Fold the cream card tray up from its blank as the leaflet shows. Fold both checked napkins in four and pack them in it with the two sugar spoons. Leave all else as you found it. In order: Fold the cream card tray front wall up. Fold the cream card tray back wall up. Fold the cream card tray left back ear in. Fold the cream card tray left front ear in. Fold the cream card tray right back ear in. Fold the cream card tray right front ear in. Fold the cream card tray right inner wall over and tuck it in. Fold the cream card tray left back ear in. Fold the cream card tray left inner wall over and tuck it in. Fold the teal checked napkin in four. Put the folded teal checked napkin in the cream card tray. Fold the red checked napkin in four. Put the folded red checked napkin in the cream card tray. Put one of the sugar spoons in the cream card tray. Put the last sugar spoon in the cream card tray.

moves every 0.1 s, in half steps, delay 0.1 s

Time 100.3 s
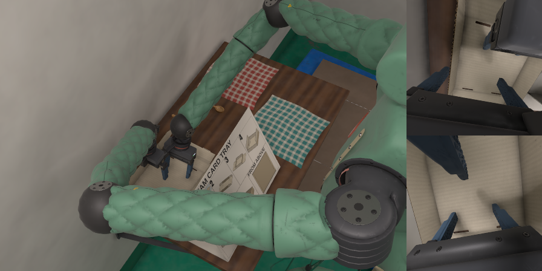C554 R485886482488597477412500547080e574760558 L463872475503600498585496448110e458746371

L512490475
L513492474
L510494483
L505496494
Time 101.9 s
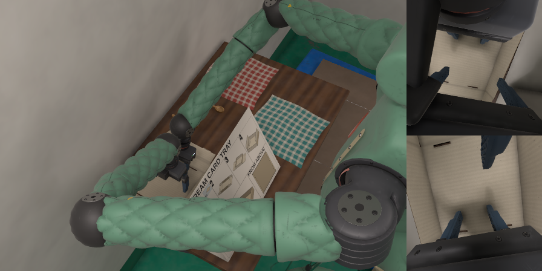C554 R485886483488597477412500548056e574760558 L483872461499600501585501448110e456743362

L524512486
L516518489
L512524492
L505524497
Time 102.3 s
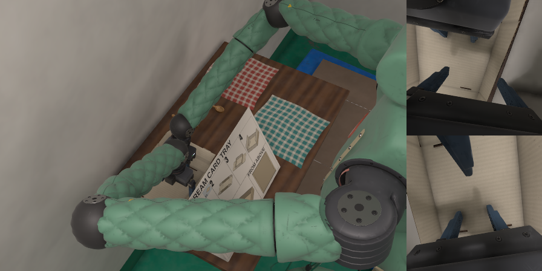C554 R485885483488597477412500548056e574760558 L487876459499600501585501448110e456746362

L497516502
L487506506
L481500511
L477498513
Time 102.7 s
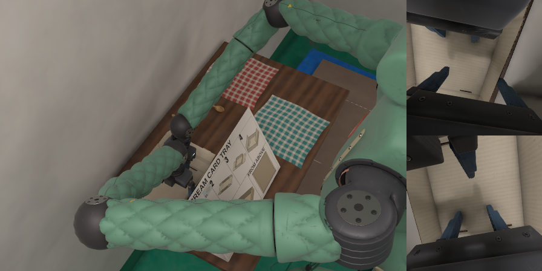C554 R485885483488597477412500548056e574760558 L485878460500600501585501448110e457747363

L477496513
L479498512e502500518
L481500511
L481502511
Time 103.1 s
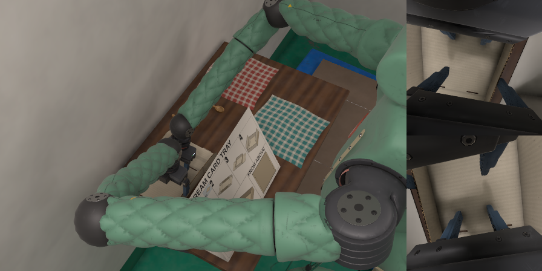C554 R485886483488597477412500548056e574760558 L481878463500600501585501448110e457747365

L481504511
L482506510
L484506509
L487508506
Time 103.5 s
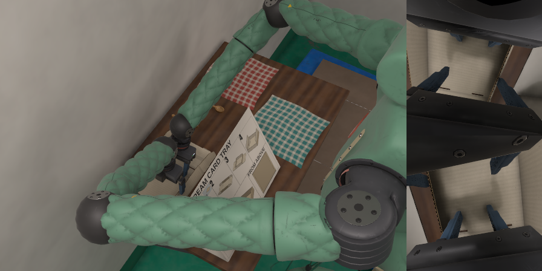C554 R485885483488597477412500548056e574760558 L477879465500600500585500448110e457748366

L489508505
L492506503
hold
L494504502
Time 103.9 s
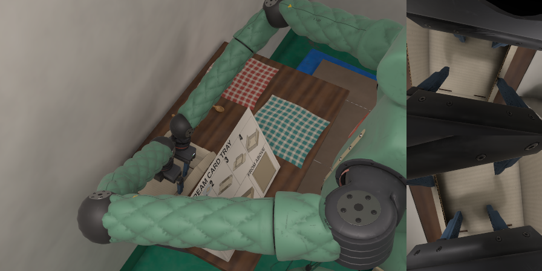C554 R485885483487597477412500548056e574760558 L476880466500600500585500448110e458749367

hold
hold
hold
hold
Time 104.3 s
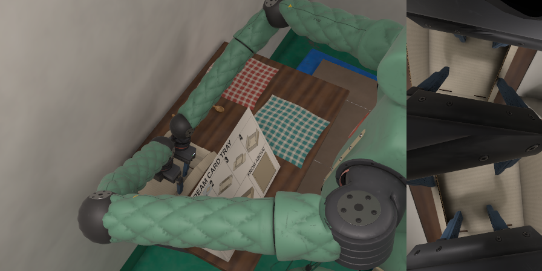C554 R485885483487597477412500548056e574760558 L476881466501600500585499448110e458749367

L502494499
L508488494
L515484490
L521484485
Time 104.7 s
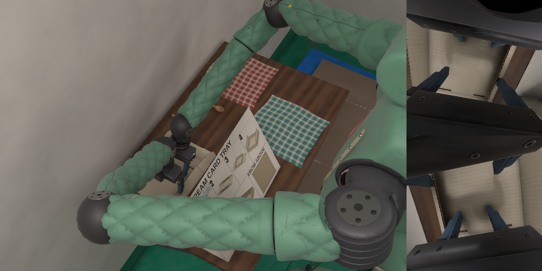C554 R485886483488597477412500548056e574760558 L478879465500600500585500448110e457748365

L523486484
L523488484e499496503
L521484485
L520478486
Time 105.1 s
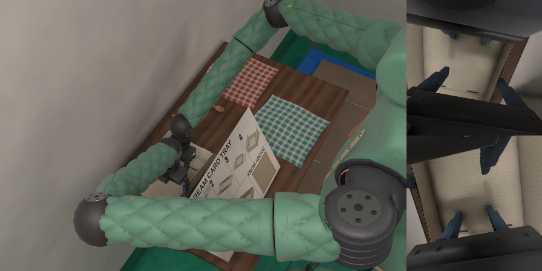C554 R485886483488597477412500548056e574760558 L482876462499600501585501448110e456746364

L505476487
L491476484
L482476481
L483478483
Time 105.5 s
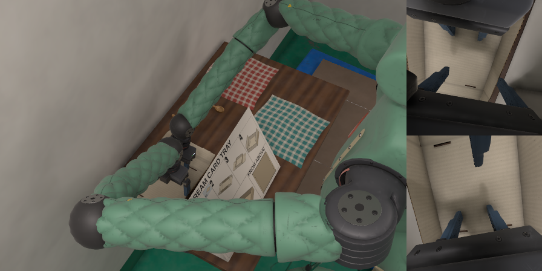C554 R485885483487597477412500548056e574760558 L481872459499600501585502448110e455742359

L490486490
L497494495
hold
hold
L473498492
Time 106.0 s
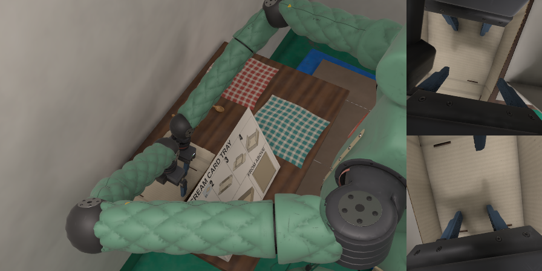C554 R485886483488597477412500548056e574760558 L480870458499600501585501448110e455741358

L444498485
L429498481e498496487
L433498481
L431498482
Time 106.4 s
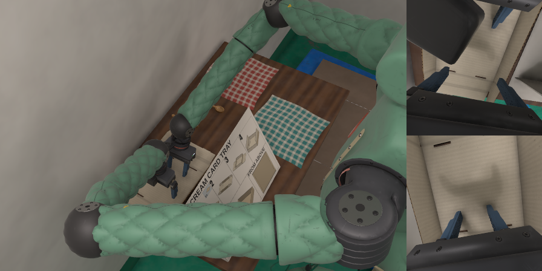C554 R484886483488597477412500548056e574760558 L468870455499600501585501448110e454739353

L431498482499500498500
L434498482
L434498482
L440502483e501506502
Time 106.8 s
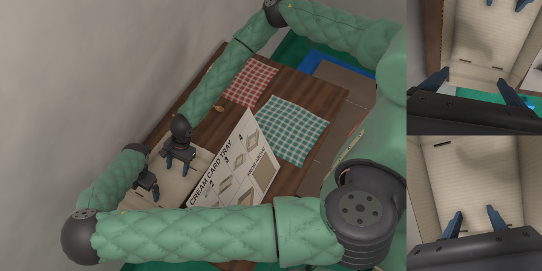C554 R484886483488597477412500548056e574760558 L453870451500600500585500448110e454739349

L445506487
L462514490
L477522491
L487526495
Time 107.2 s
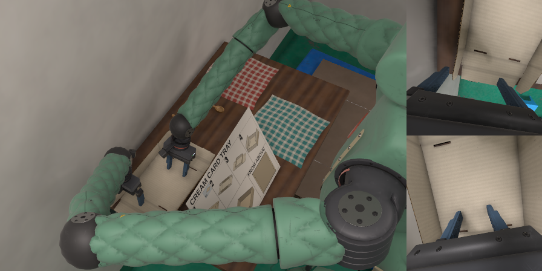C554 R484886483488597477412500548056e574760558 L443873449500600500585500448110e454741348

L492530498
L496534498
L499532496
L509518492
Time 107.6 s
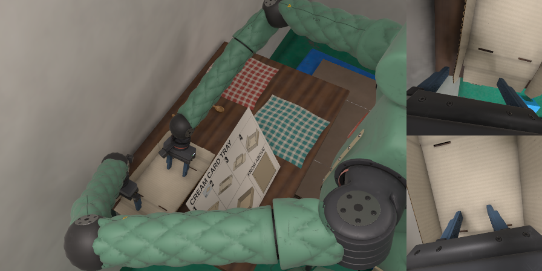C554 R484886483488597477412500548056e574760558 L441880448500600500585500447110e455746350

L521504488e503510508
L526500485e501502504
L525500483
L527500483
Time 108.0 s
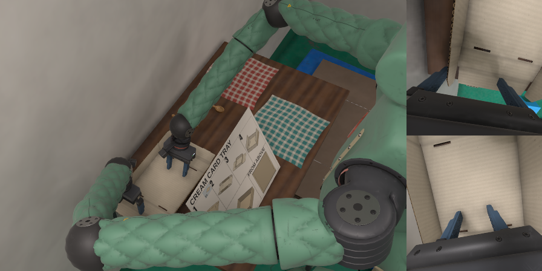C554 R484886483488597477412500548056e574760558 L445882446500600501585500448110e455745348

L529498485
L531498488
L533498492
L534498496
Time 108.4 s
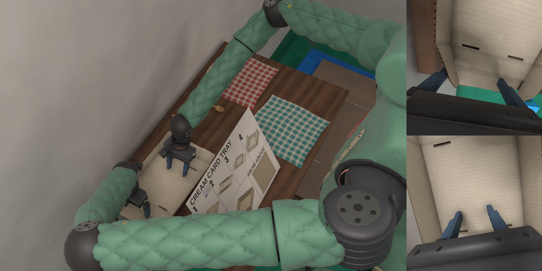C554 R484886483488597477412500548056e574760558 L450882443500600501585501448110e455745346

L533498502
L532498512
L531498520499500498500e503506532
L527498525
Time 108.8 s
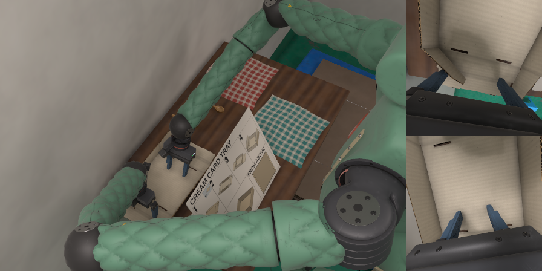C554 R484886483488597477412500548056e574760558 L457882444500600501585500448110e455745348

L524498527
L520500525
L517500525
L515500521
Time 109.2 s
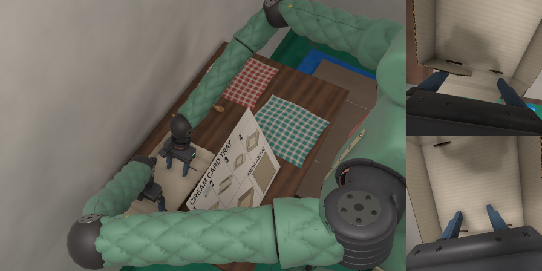C554 R484886483488597477412500548056e574760558 L462882450500600500585500448110e456747353

L514498517
L514498517
L515498519
L515498519
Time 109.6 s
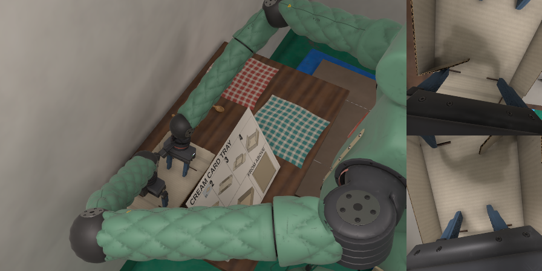C554 R484886483488597477412500548056e574760558 L464882454500600500585500448110e456748356

L511496516
L507496510e503506522
hold
hold
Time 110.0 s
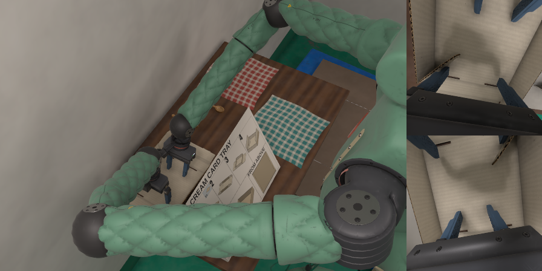C554 R484886483488597477412500548056e574760558 L466882457500600500585500448110e456748359

hold
L494498485
L484496470
L478494462
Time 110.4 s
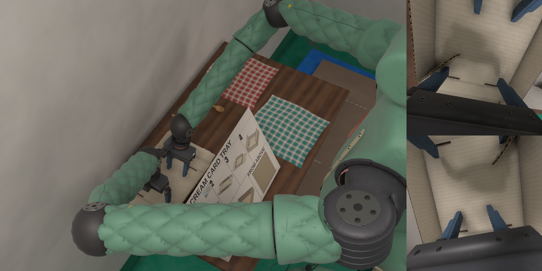C554 R484886483488597477412500548056e574760558 L465882455500600500585500448110e456747356

L478494462
L479494463e498494480
L482492464
L489486466
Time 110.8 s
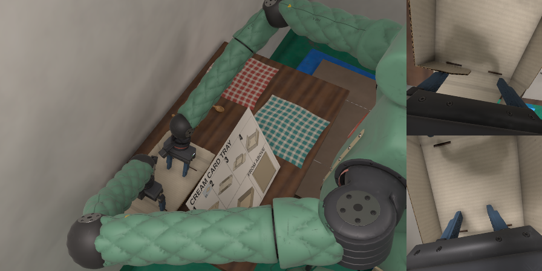C554 R484886483488597477412500548056e574760558 L460881448500600500585500448110e455745349

L492482464
L495478465
L500476468
L505476472
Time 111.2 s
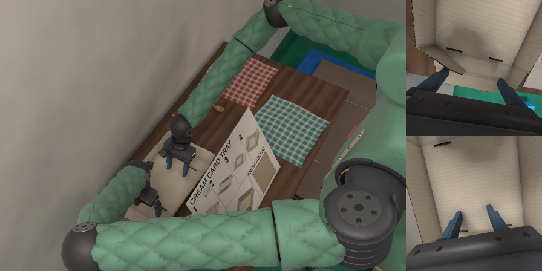C554 R484886483488597477412500548056e574760558 L459878440500600500585500448110e454741341

L509476477
L515476480
L521478481e498488494
L528484481
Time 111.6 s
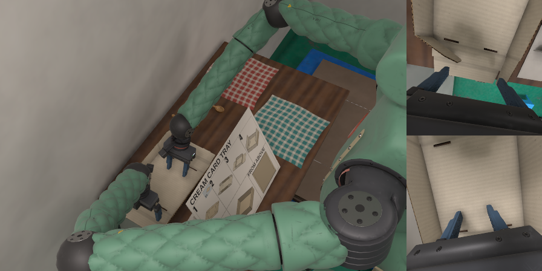C554 R484886483488597477412500548056e574760558 L461873436500600500585500448110e454738337

L531492478
L531500478
L529506482
L523512487
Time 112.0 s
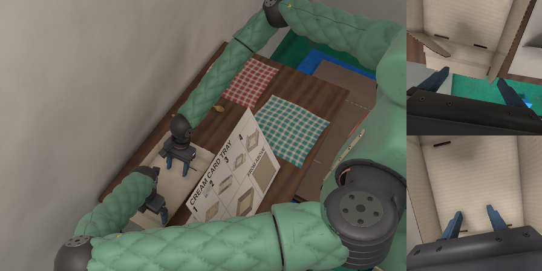C554 R484886483488597477412500548056e574760558 L466872431500600500585500448110e454738333

L516520491e507538500
L509526496e510548493
L505528497e510548500
L502526499
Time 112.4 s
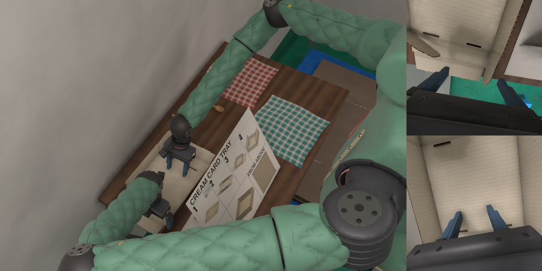C554 R484886483488597477412500548056e574760558 L469877430501600500585499448110e456745331

L502526499
L503516501
hold
hold
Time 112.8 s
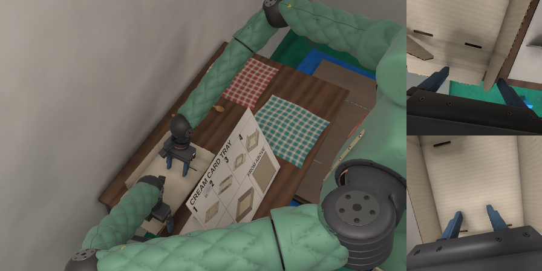C554 R484886483488597477412500548056e574760558 L469882430501600500585500448110e456748332

hold
L492498506
L482500512
L477500516
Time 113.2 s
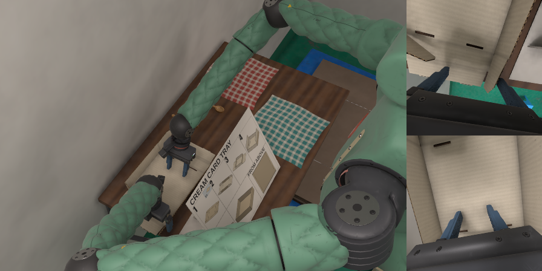C554 R484886483488597477412500548056e574760558 L467882431501600500585500448110e456748333

L477498516
L475498517
L476498519
L479500519e499502530
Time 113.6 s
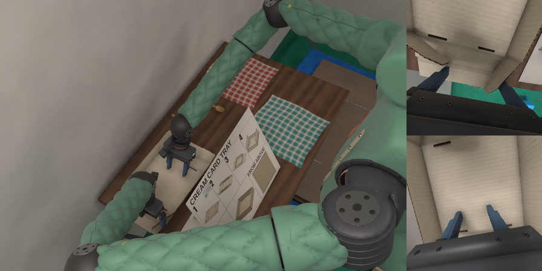C554 R484886483488597477412500548056e574760558 L462882435501600500585499448110e456748336

L479498522e499504534
L484498526
L490498528
L500498532
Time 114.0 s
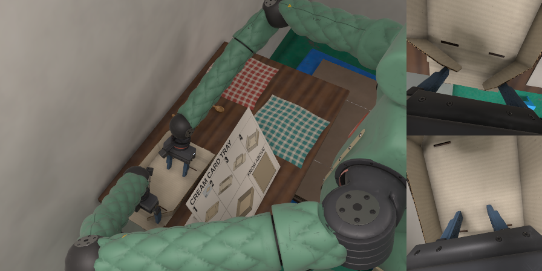C554 R484886483488597477412500548056e574760558 L458882440501600500585499448110e456748341

L507498534
L518498536
L522500536
L523502533
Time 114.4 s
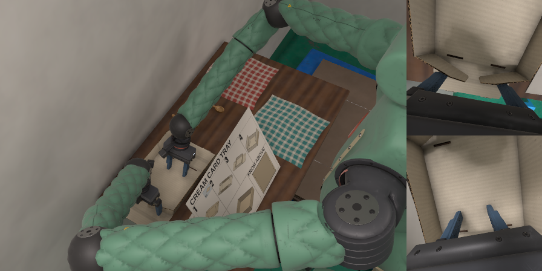C554 R484886483488597477412500548056e574760558 L460882448501600500585499447109e456750347

L521502527e504514538
L519500524e503508537
L515496521
L515496521
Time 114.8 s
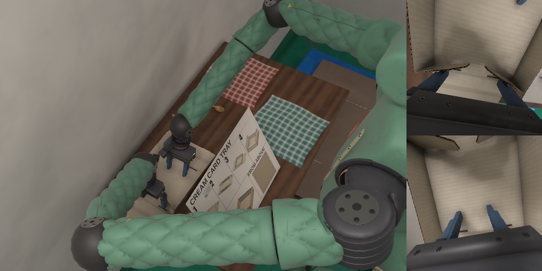C554 R484886483488597477412500548056e574760558 L464882453501600500585499448110e457751352

L514498520
L514498520
L516498520
L515496521
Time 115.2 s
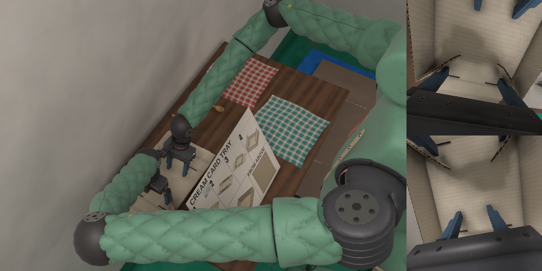C554 R484886483488597477412500548056e574760558 L466883457501600500585500448110e457752356

L514496520
hold
L504498502
hold
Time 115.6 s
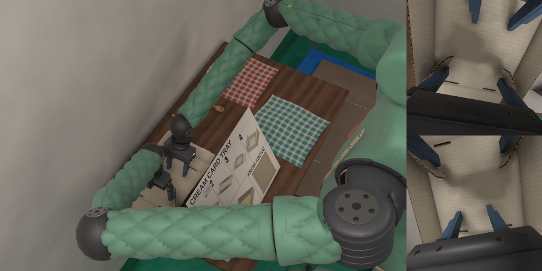C554 R484885483487597477412500548056e574760558 L468882460500600500585500448110e458752358

hold
L505498504500500500490
L508498509500500500490
L510498510500500500490
L508498512500500500490
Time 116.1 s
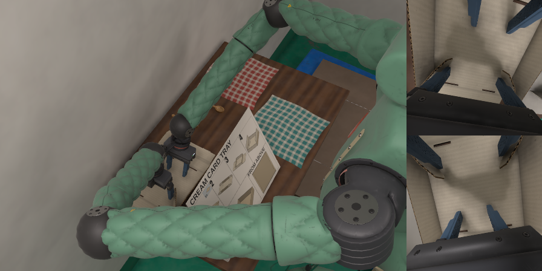C554 R484886483488597477412500548056e574760558 L469882462501600500585499448100e458753360

L508498512501500502490
L510498510501500502490
L510498510500500500490
L508498509
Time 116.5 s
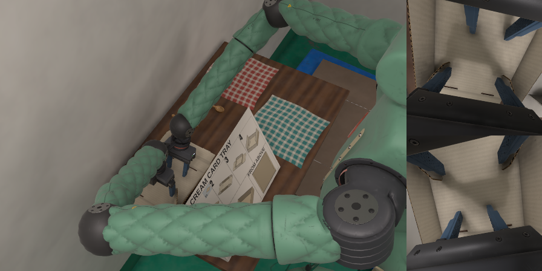C554 R484885483487597477412500548056e574760558 L471882464500600500585500448100e458754362

L506498505
L504498502500500500490e503504515
L502498499500500500460
L502498499500500500490
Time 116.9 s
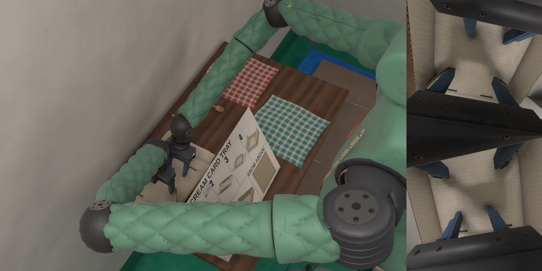C554 R484885483487597477412500548056e574760558 L471883465500600500585500448063e458753363

L501496497500500500490
L502496499500500500490
L498498497500500500490
L501500497500500500490
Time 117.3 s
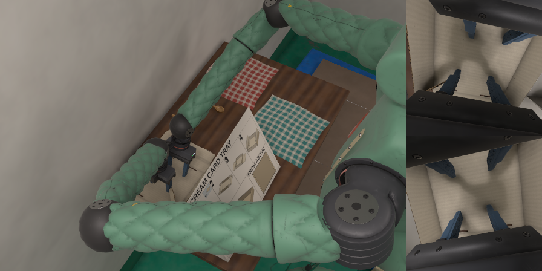C554 R484885483487597477412500548056e574760558 L471882465500600500585500448040e458753363

L501498497500500500474
R505512497500500500540 L502498499500500500520
R503502498500500500540 L501498497504500499500
R504488499500500500540 L498498494509500496500
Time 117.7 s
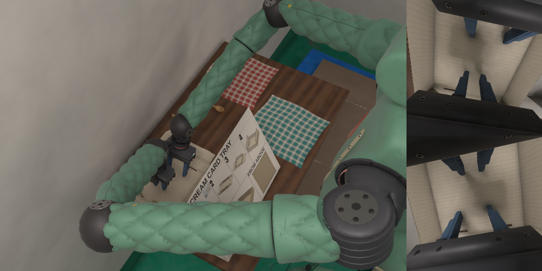C554 R485885483488597477412500548069e574760558 L471883465501600501585500448041e458753362

R504476502500500500540e497488502 L494498487513500494500
R503464508501500502520 L493498483516500491500
R500460514504500499500 L495500482519500489500
R498464526508502494500 L495500482521500488500
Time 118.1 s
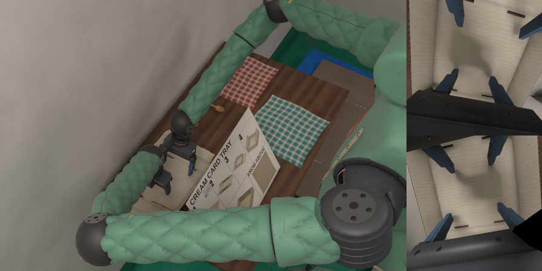C554 R485880485487597478412499548110e575755561 L469883463507599512585500448070e458755352

R494464533512504492500 L493500483520500491500
R493466539512504492500 L493500486520500491500
R492470542512504492500 L493502486518500490500e508522465
R493472546512504492500 L495500489516500491500e507518475
